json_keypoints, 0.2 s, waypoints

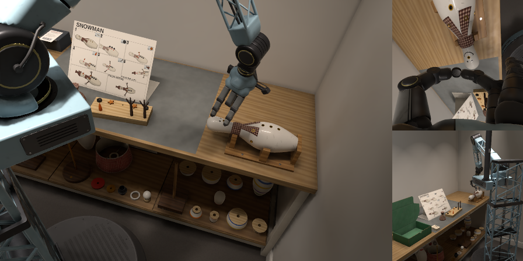R 748 -52 238, 21 21 -96, -94 -23 -25, 17, tips 0 -24 158, 30 110 168, 0 17 160, -30 111 168. Base. Camera 23 -619 961, 48 51 -71, 79 -61 10
{"arm": {"points": [723.1, -77.1, 352.6, 765.3, -47.7, 242.6, 730.3, -56.3, 233.2], "thumb": [0.0, -23.8, 158.0], "index": [30.3, 110.5, 168.0], "middle": [0.0, 16.8, 160.2], "ring": [-30.3, 110.5, 168.0]}, "base": [0.0, 0.0, 0.000]}

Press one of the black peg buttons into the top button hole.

{"arm": {"points": [760.2, -96.5, 348.6, 789.6, -91.3, 231.9, 768.6, -96.3, 228.4], "thumb": [0.0, -21.5, 156.9], "index": [30.3, 107.3, 169.6], "middle": [0.0, 12.4, 158.2], "ring": [-30.3, 107.4, 169.6]}}
